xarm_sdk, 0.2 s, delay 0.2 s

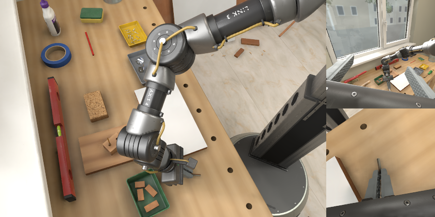R 397 -405 896, -21 54 -82, 93 36 0, 5. L 382 25 1453, 18 -98 -7, -95 -16 -27, 110. Camera 656 -409 1710, -47 -17 -86, -40 92 3
right.set_servo_cartesian([396.8, -405.1, 895.9, -179.9, -35.3, 111.0])
right.set_gripper_position(37)
left.set_servo_cartesian([382.1, 24.8, 1453.4, -104.5, -73.6, -155.4])
left.set_gripper_position(850)

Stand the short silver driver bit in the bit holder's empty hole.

right.set_servo_cartesian([382.1, -420.2, 940.8, -183.3, -27.9, 115.4])
right.set_gripper_position(2)
left.set_servo_cartesian([382.0, 24.8, 1453.4, -104.5, -73.6, -155.4])
